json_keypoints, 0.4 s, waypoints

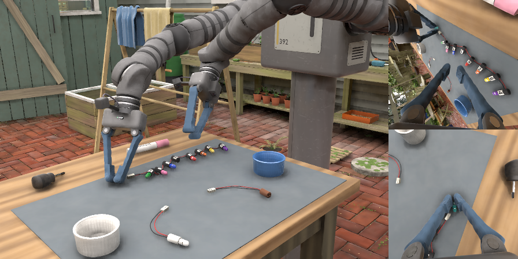R 776 7 17, 42 28 -86, 54 -84 0, 6. L 544 12 81, 64 37 -67, -68 -12 -72, 17. Camera 1171 809 413, -59 -74 -31, -78 63 -2
{"right": {"points": [726.0, -25.9, 120.6, 769.4, 18.1, 16.9, 783.3, -3.3, 16.8]}, "left": {"points": [467.0, -32.5, 161.1, 531.5, 9.6, 67.2, 556.9, 14.2, 94.2]}}

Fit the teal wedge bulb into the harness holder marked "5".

{"right": {"points": [726.1, -26.2, 120.7, 770.9, 15.4, 16.9, 781.8, -1.3, 16.8]}, "left": {"points": [466.9, -32.8, 161.1, 531.5, 9.3, 67.2, 556.9, 13.9, 94.2]}}
